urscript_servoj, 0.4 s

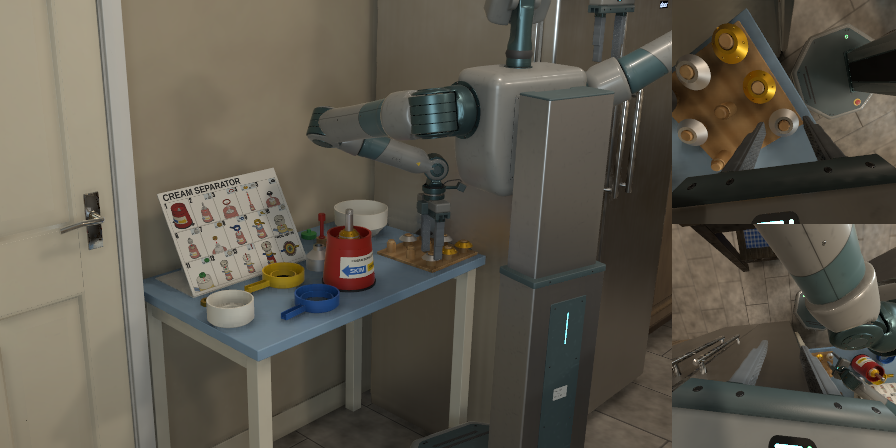R joints 51 135 3 131 154 -108 31, 132 -397 618, 0 0 -100, 0 100 0, 60. L joints 78 10 -118 119 -115 70 16, 370 -7 43, -1 0 -100, -98 17 1, 70. Torso joints 785. Base. Camera -1440 1388 883, 82 -48 -32, -51 -86 0
servoj([0.8890, 2.3506, 0.0437, 2.2860, 2.6937, -1.8868, 0.5418]) # right
rq_move(136) # right
servoj([1.3676, 0.1769, -2.0630, 2.0800, -2.0144, 1.2270, 0.2833]) # left
rq_move(116) # left
set_torso([0.785])
set_base([0.000, 0.000, 0.0000])

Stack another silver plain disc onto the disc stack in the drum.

servoj([1.3450, 0.1759, -2.0750, 2.0572, -2.0370, 1.2176, 0.2749]) # left
set_base([0.000, 0.000, -0.0001])
